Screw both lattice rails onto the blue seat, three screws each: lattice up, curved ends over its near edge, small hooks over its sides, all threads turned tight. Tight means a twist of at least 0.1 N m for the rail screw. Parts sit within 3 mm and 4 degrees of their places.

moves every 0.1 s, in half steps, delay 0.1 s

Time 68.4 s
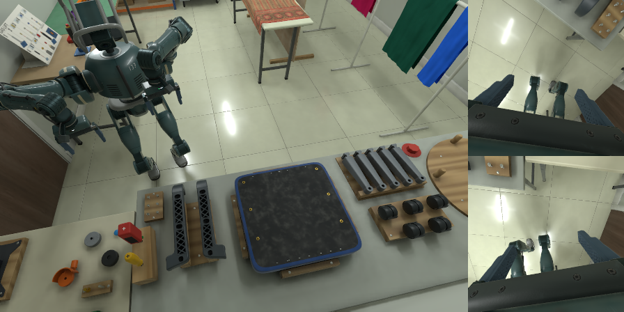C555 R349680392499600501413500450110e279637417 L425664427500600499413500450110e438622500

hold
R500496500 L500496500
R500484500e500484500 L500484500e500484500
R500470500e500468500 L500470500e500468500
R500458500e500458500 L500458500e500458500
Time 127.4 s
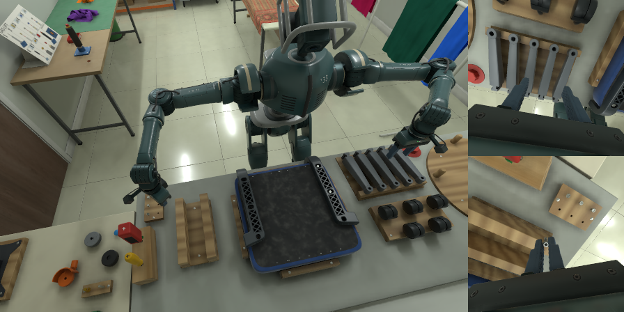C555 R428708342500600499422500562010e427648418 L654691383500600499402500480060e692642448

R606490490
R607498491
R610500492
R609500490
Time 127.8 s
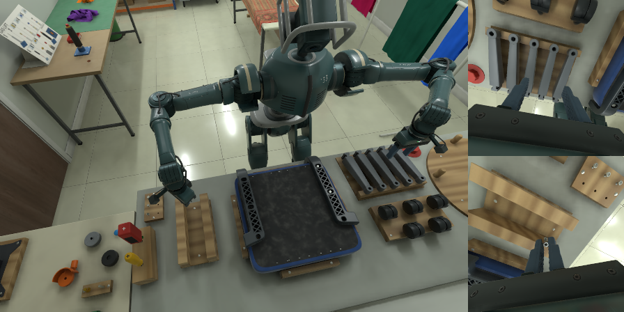C555 R451705341500600500422500562010e428648412 L654691383501600499402500480060e692642447

R607500491e520496449 Le498500501
R607502491
R607500491
R609500490
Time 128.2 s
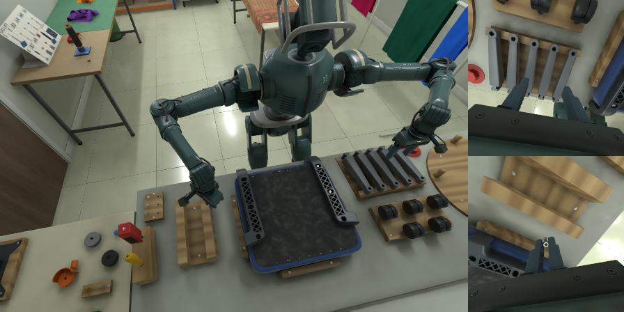C555 R478705339500600500422500563010e434648398 L654691383501600499402500480060e692642448

R609500490
R609500490
R607500491e553496430
R607500491e561496434
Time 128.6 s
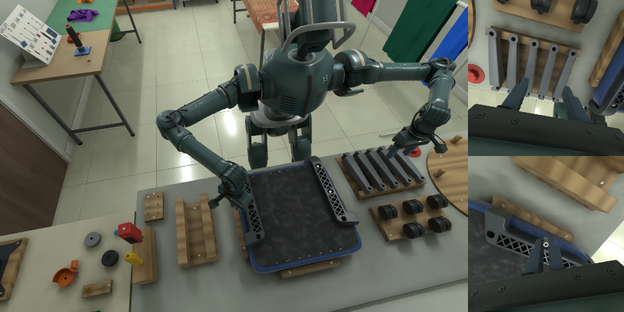C555 R498705337500600500422500563010e442648386 L654691383501600499402500480060e692642448

R607500491e569494438
R609500493
R607498491
R607500491
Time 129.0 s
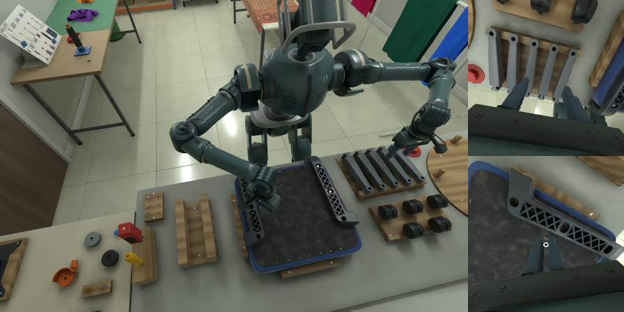C555 R522705335501600501422500562010e456647372 L654691383501600499402500480060e692642448

R607500491
R607500491
R607500491
R610500492
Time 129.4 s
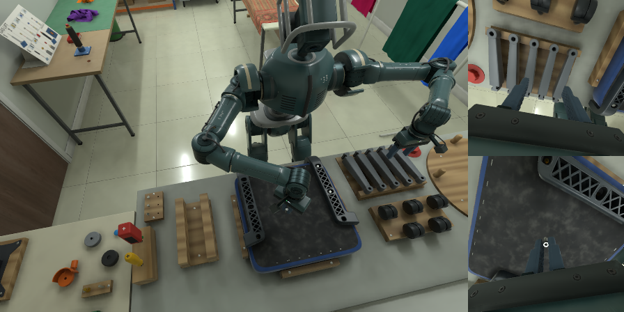C555 R546705333501600501422500563010e476647361 L654691383501600499402500480060e692642448

R609500493
R607500491
R606500490
R607500491
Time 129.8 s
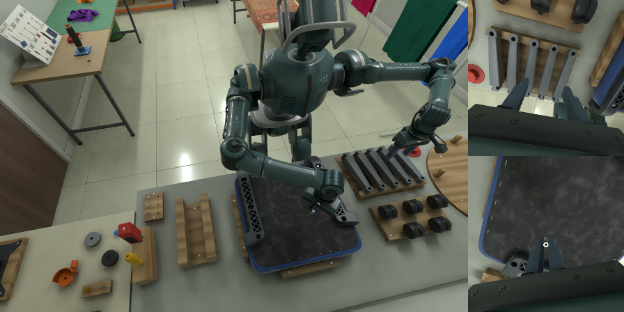C555 R569705332501600501422500563010e498648357 L654691383501600499402500480060e692642448

R601500493
R591502493
R571512493
R545526494
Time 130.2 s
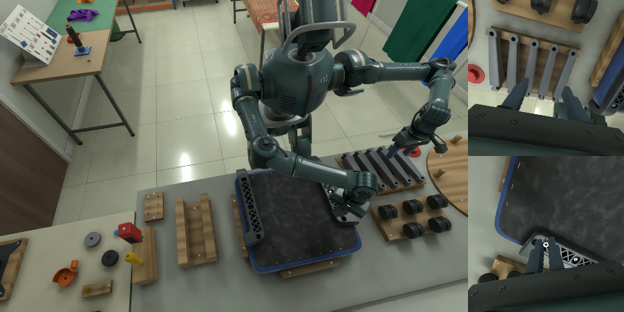C555 R593706330501600501422500563010e526649360 L654691383501600499402500480060e692642448

R524530495
R508524497
R502514499
R500506500
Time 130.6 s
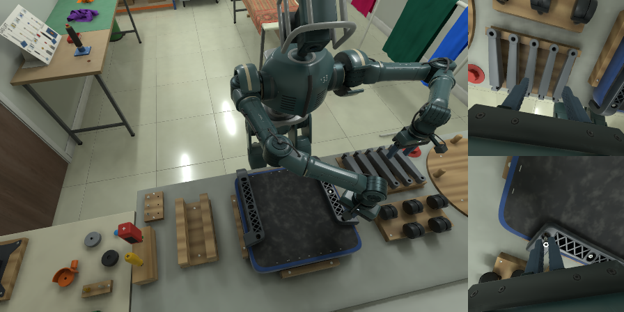C555 R598711330501600501422500563010e530652362 L654691383500600499402500480060e692642448

R500502500
hold
hold
R499502498
R500506500
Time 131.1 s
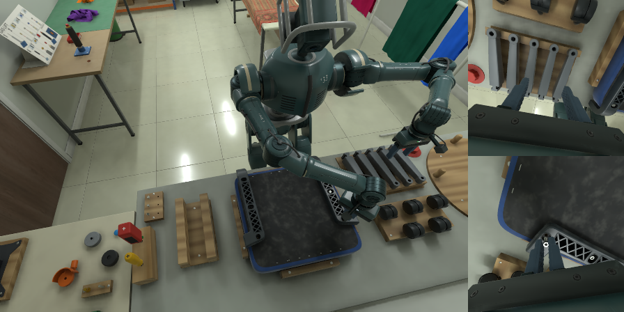C555 R598712330501600501422500562010e530652361 L654691383500600499402500480060e692642448

R498510501
R498512501
R499510498
R500510500
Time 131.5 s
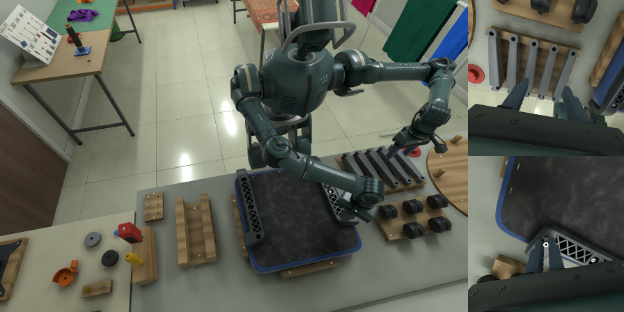C555 R598714330501600501422500563010e530653362 L654691383500600499402500480060e692642448

R501510502
R500510500
R500510500
R500510500
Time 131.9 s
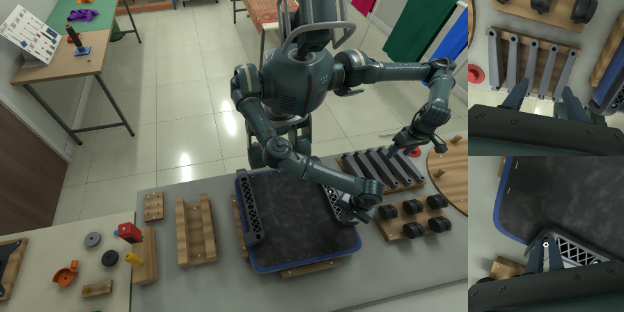C555 R598717330501600501422500563010e530654362 L654691383500600499402500480060e692642448

R500508500
R500504500
hold
hold
R500500500500500500514
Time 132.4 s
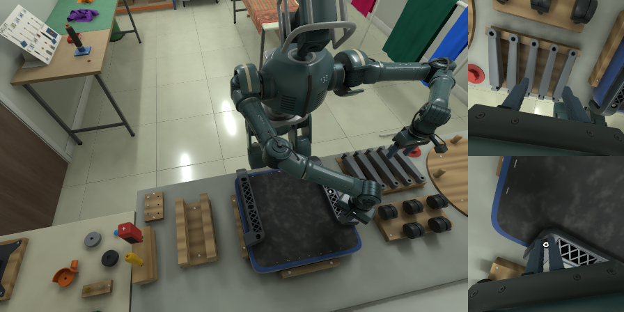C555 R598718330501600501422500562010e530655362 L654691383500600499402500480060e692642448

hold
hold
hold
R500494500
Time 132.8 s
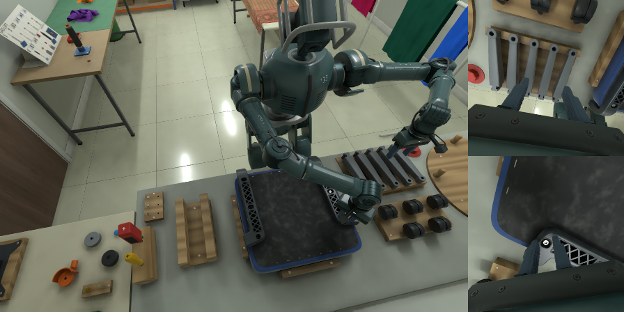C555 R598718330501600501422500562024e530655362 L654691383500600499402500480060e692642448

R500484500
R487472502
R462464505
R434468508
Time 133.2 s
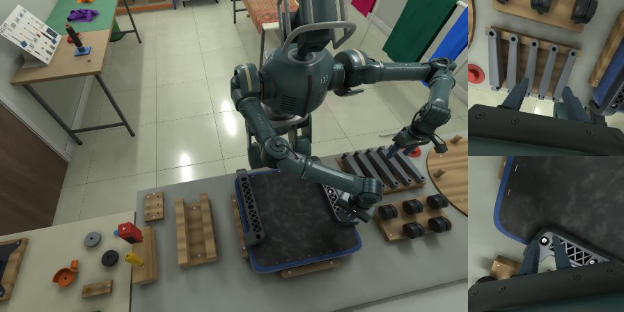C555 R596713330501600501422500562024e528653361 L654691383500600499402500480060e692642448

R411480513
R396492516
R394498518
R393502519
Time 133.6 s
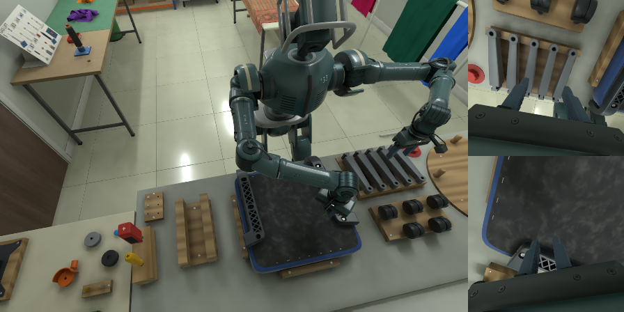C555 R576709333502600500422501562024e507650357 L654691383500600499402500480060e692642448

R391502517501502502500
R391504517e395490519
R394504518501502502500
R394502518
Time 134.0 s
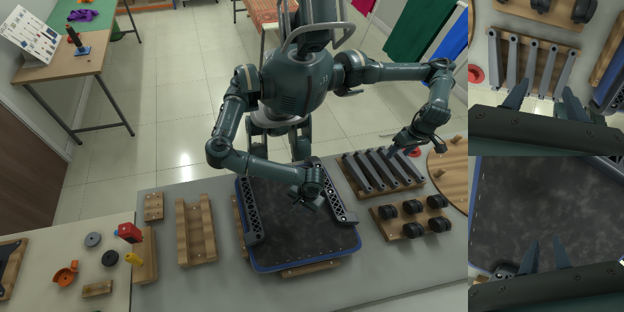C555 R553710337501600500423501563024e483649359 L654691383500600499402500480060e692642448

R393502516500502500500
R391502517500504500500
R393502519
R394502518501502502500
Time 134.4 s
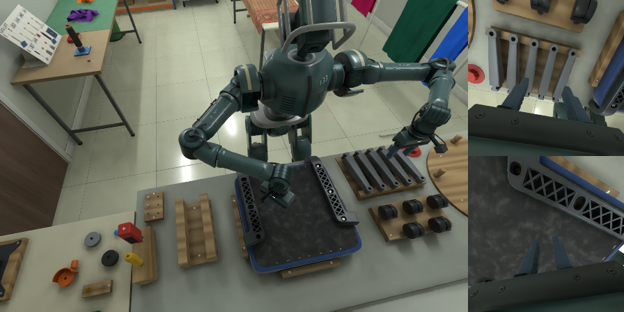C555 R526710341501600499424501565024e457649371 L654691383500600499402500480060e692642448

R393502516501504502500
R393500516
R394500518501502502500
R394502518501504502500
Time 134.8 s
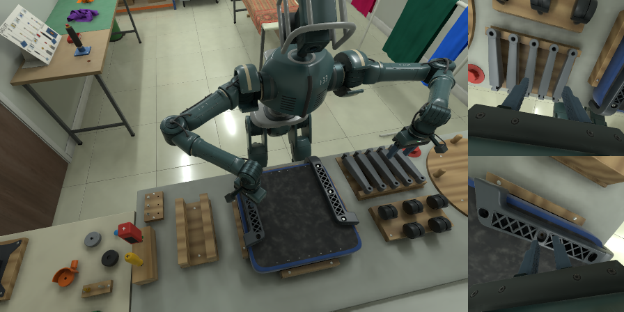C555 R506710344501600500425501566024e444649383 L654691383500600499402500480060e692642448

R394502518
R394502518500504500500
R394502518
R391502517501504502500
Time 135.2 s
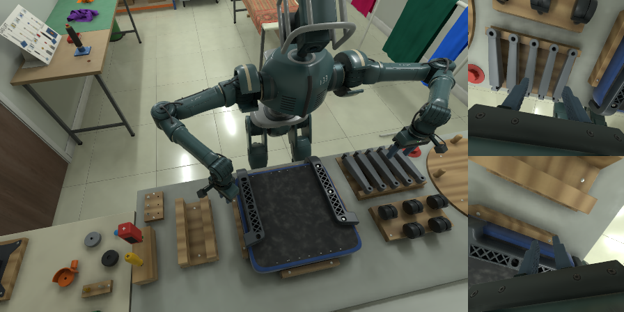C555 R483710348501600500427501568024e433649401 L654691383500600499402500480060e692642448

R393502516501504502500
R394502518
R393502519500502500500
R394500518500504500500
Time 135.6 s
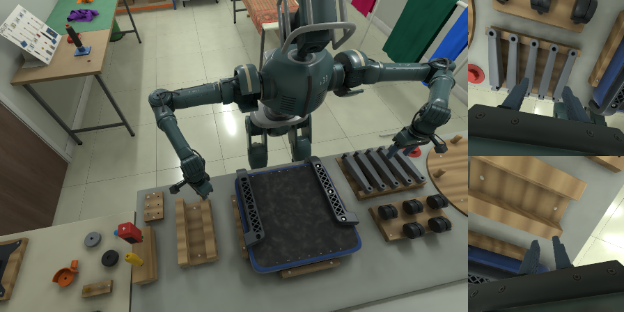C555 R459711352500600500428501570024e427648417 L654691383500600499402500480060e692642448

R394500518
R394502518e496502542 Le502500499
R394502518500502500500e498506534
R393502516498504501500
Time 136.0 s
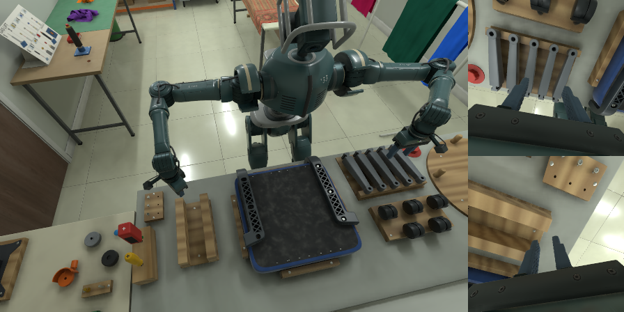C555 R436711355501600500430501571024e425648428 L654690383500600499402500480060e692642447

R394502518
R394504518501502502500
R396510516
R407530515
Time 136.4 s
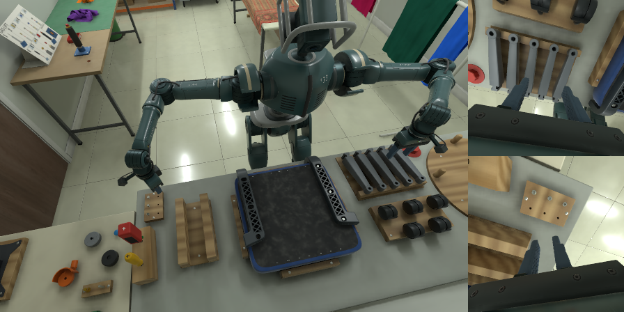C555 R412712359501600500431501573024e425648433 L654691383500600499402500480060e692642448

R428558513
R449576508
R471578504
R487566502
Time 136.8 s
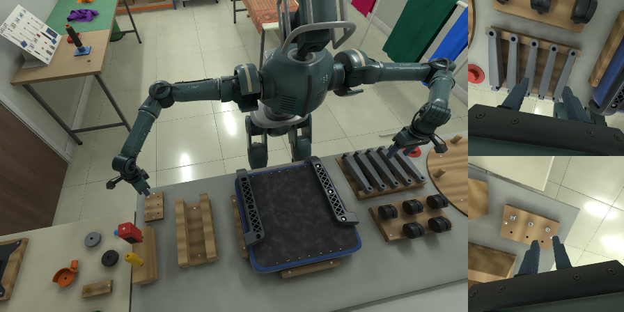C555 R398725361500600500431500573024e425648428 L654691383500600499402500480060e692642448

R496550501
R500536500
R502526499
R500514500
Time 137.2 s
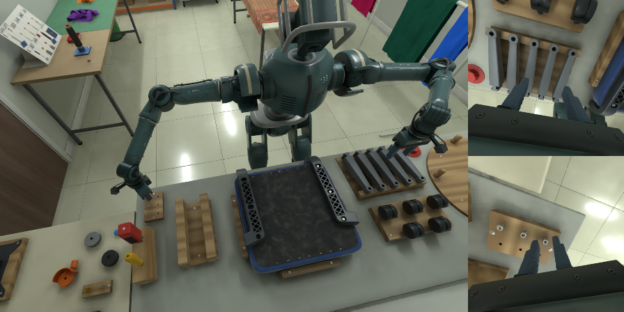C555 R397735361500600500431500573024e426648424 L654691383500600499402500480060e692642448

hold
R500500500
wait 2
R500500500500500500484
hold
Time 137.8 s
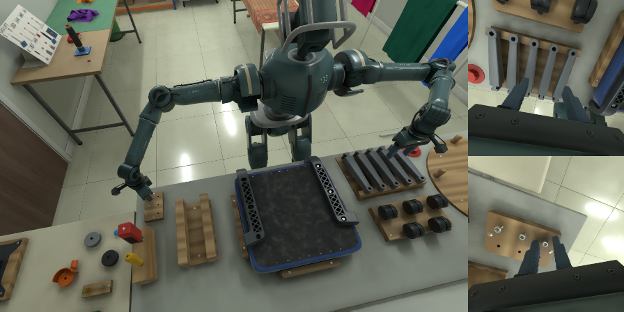C555 R397736361500600500431500573024e426649423 L654691383500600499402500480060e692642448

hold
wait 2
R500500500500500500497
R500496500500500500497
R500486500500500500497
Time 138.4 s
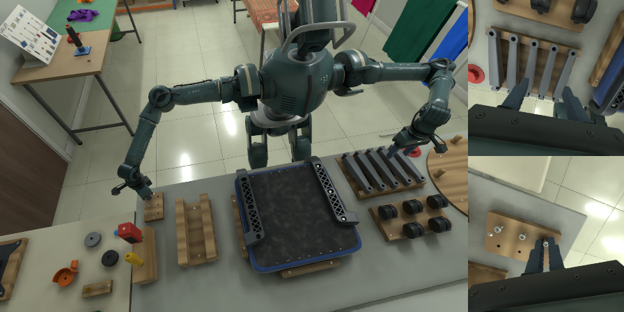C555 R397736362500600500431500573010e426649423 L654691383500600499402500480060e692642447

R502472499
R503460500e498500521
R506442501e500500530
R517424503e499498536
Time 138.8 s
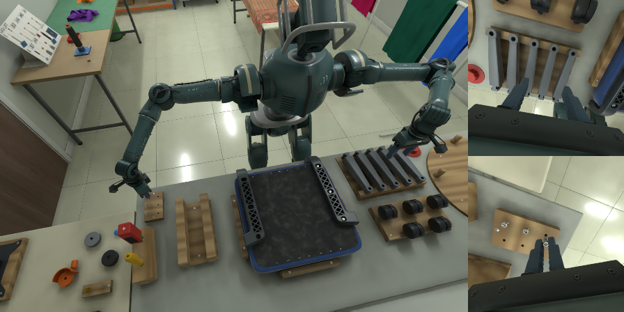C555 R398729361500600500431500573010e426648426 L654691383500600499402500480060e692643447

R538414505500498500500e498498541
R559418506e499500543
R580432508500496500500
R594452511502496499500
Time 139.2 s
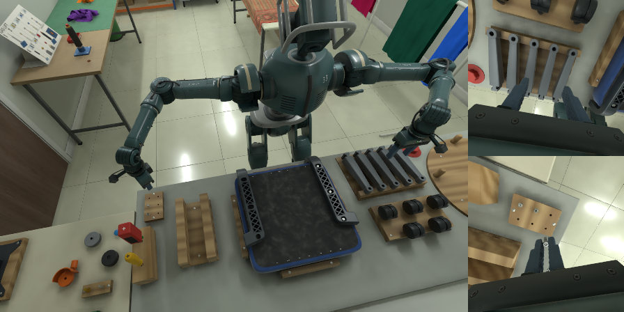C555 R410710363499600499430500571010e425648437 L654691383500600499402500480060e692642447

R604470511502496499500
R609484510500496497500e500500517
R611492510500494497500e500502507
R613498512500494497500e500502500
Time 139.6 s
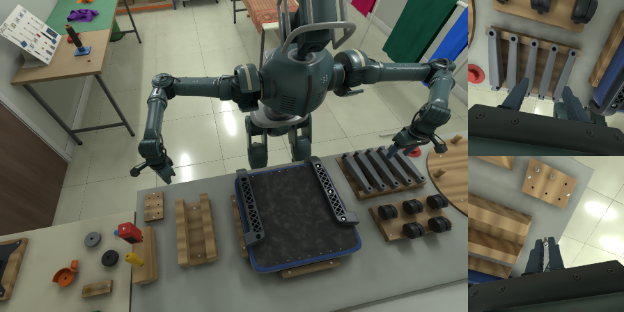C555 R433705365500600499427500569010e425648440 L654691383501600499402500480060e692643447

R611502510502494499500e499500488
R611502510e498500477
R613502512500496497500e498500470
R611502510500494497500e499500461
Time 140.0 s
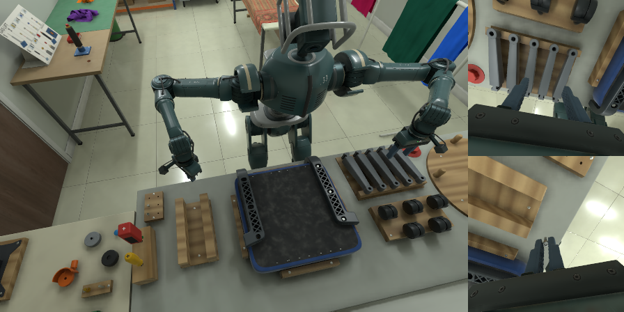C555 R454705368500600500425500567010e425648438 L654691383501600499402500480060e692643447

R611500510e500500446
R613500512500496500500e503500433
R611500510500496500500
R611502510500496497500
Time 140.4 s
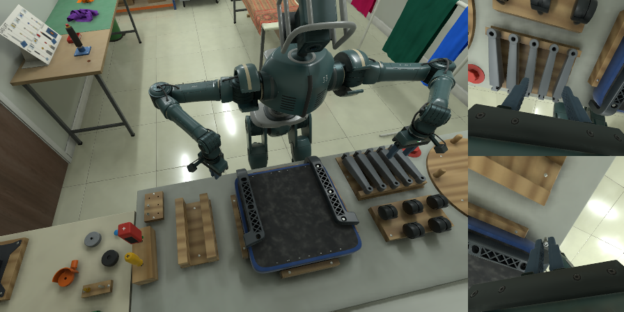C555 R481705371500600500423500564010e426648422 L654691383501600499402500480060e692643447

R604502511500496497500
R594504511
R572512507
R547526503
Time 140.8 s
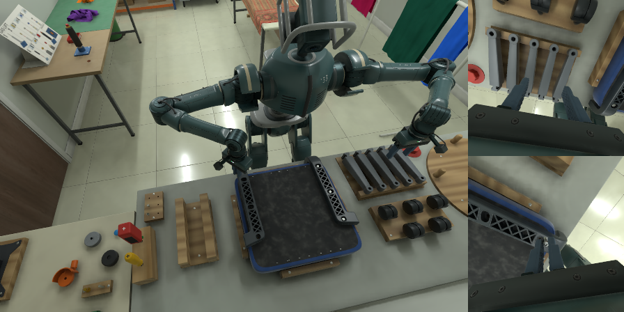C555 R500706373500600500422500562010e430648406 L654691383501600499402500480060e692643447

R524532502
R508526501
R503516500
R500506500e499492498
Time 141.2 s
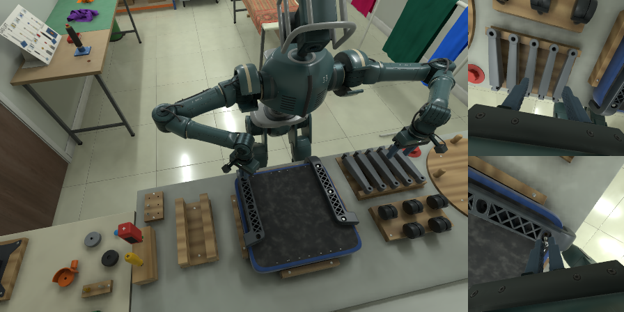C555 R504711373501600500422501562010e434650399 L654691383500600499402500480060e692643447

Re500490500
hold
hold
R499502498
R499506498
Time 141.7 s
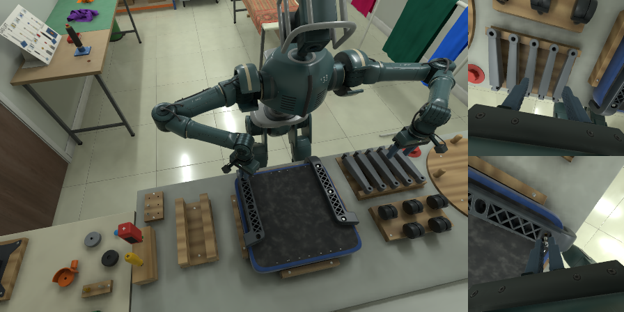C555 R504712373501600500422501562010e434649399 L654691383500600499402500480060e692642448

R498508501
R498510501
R498510501
R500510500
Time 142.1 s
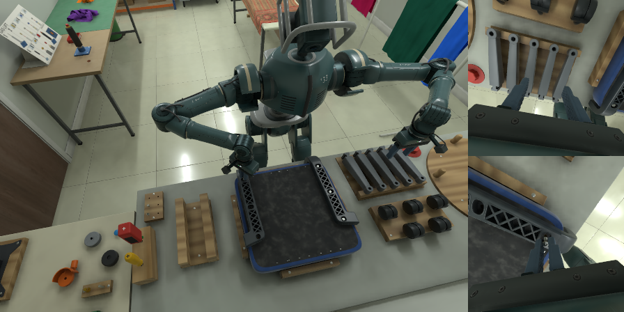C555 R504713373501600500422501562010e433649399 L654691383500600499402500480060e692642448

R500510500
R500510500
R500510500
R500510500
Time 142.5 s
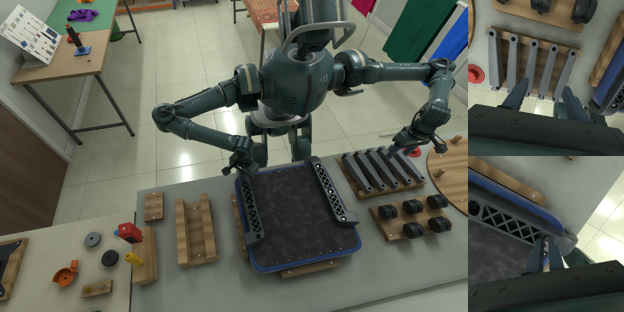C555 R504716373501600500422501562010e434650399 L654691383500600499402500480060e692642448

hold
R500502500
hold
hold
R500500500498500501514
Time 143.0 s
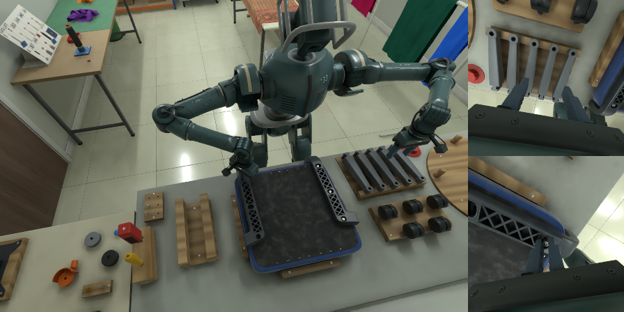C555 R504717374501600500422501562010e434650399 L654691383500600499402500480060e692642448

hold
hold
hold
R500494500
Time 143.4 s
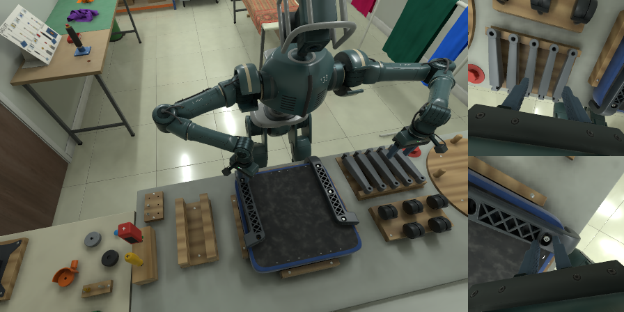C555 R504717374501600499422501562024e434650399 L654691383500600499402500480060e692642448

R500484500
R488474497
R463466493
R433468487
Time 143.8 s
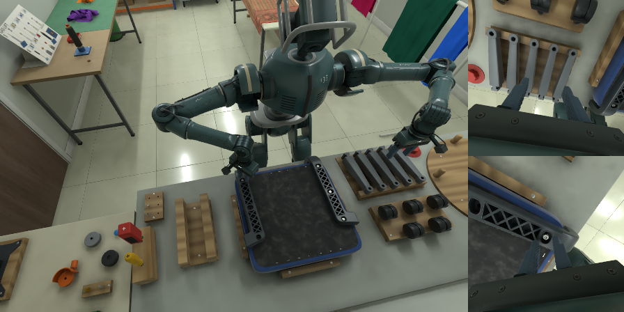C555 R503714373500600499422501562024e433650400 L654691383500600499402500480060e692642448

R411480483502502499500
R399492480
R396500479500502500500
R396504479500504500500
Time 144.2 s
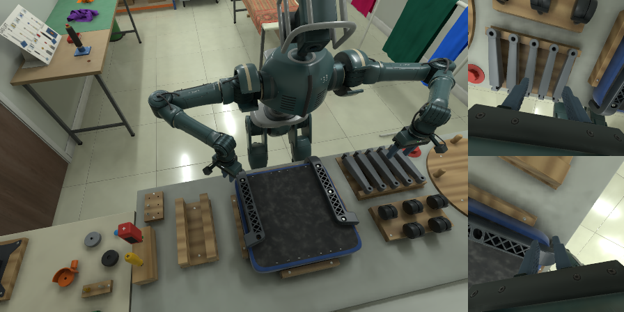C555 R482709369501600500422501563024e426648422 L654691383500600499402500480060e692642448

R396504479501504502500
R393502479500504503500e496500542
R393502479498504501500e498502534
R396502479500506500500e498502524
